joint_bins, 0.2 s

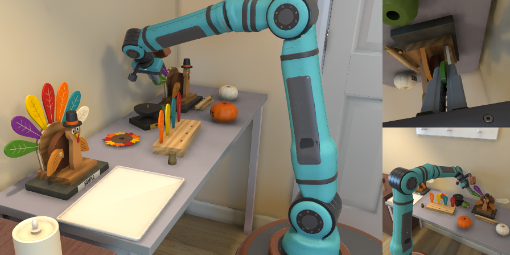R joints 11 9 100 -45 72 98, 710 -279 139, -5 -67 -74, 100 -7 0, 4. Base. Camera 109 1137 556, 28 -88 -37, -95 -31 2

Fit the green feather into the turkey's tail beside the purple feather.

128 131 124 129 135 118 0 128 128 128
